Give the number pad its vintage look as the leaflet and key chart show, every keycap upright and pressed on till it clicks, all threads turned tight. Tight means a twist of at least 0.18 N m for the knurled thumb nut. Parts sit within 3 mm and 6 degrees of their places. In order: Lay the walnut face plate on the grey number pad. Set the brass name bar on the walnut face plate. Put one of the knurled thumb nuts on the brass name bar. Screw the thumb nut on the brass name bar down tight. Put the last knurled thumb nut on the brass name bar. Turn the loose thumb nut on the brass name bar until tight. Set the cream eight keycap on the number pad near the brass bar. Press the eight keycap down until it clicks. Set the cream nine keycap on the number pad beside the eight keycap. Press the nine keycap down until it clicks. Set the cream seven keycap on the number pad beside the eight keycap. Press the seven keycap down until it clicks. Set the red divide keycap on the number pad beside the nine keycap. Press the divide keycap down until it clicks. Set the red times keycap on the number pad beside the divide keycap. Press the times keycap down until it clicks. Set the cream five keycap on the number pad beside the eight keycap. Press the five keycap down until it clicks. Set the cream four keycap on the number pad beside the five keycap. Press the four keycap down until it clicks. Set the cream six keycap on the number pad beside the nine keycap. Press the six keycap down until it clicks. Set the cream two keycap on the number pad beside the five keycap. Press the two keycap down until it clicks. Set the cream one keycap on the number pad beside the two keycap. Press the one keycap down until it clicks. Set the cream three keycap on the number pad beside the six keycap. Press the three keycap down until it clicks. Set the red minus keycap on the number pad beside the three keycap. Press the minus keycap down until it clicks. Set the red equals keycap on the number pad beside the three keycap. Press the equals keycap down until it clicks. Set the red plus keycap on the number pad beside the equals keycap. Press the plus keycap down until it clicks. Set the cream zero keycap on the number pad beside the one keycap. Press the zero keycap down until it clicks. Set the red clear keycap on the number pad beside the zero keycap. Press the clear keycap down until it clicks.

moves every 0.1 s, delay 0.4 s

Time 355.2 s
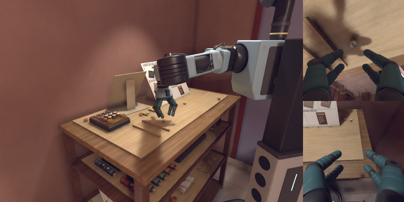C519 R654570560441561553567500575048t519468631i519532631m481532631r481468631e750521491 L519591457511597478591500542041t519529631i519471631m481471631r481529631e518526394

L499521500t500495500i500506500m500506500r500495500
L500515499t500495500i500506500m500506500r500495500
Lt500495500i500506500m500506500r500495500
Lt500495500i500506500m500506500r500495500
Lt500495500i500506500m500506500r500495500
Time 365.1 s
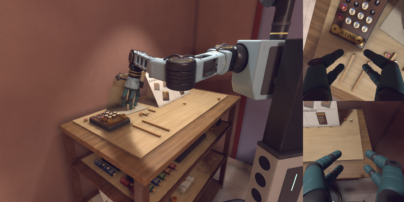C519 R654570560441561553567500575048t519468631i519532631m481532631r481468631e750521491 L477576453479598496534511593040t519528631i519472631m481471631r481529631e523527388

L516514532476560495500e475493537
L513516533476559495500e475495541
L511517534475559494500e477498545
L509518535475558493500
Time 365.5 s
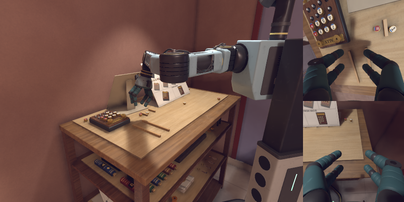C519 R653570560441561553567500575048t519468631i519532631m481532631r481468631e750521491 L486577462474596488584529545040t519528631i519472631m481471631r481529631e519523393

L508519534475555492500
L506518531476551492500
L504517525480541493500
L503514518485530494500
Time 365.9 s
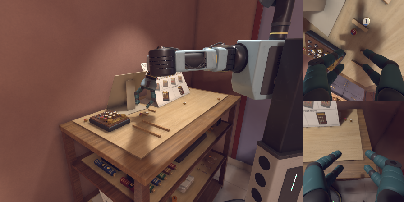C519 R653570560441561553567500575048t519468631i519532631m481532631r481468631e750521491 L490583473468593480593526475040t519528631i519472631m481471631r481529631e510521406

L501509510492518496500
hold
hold
hold
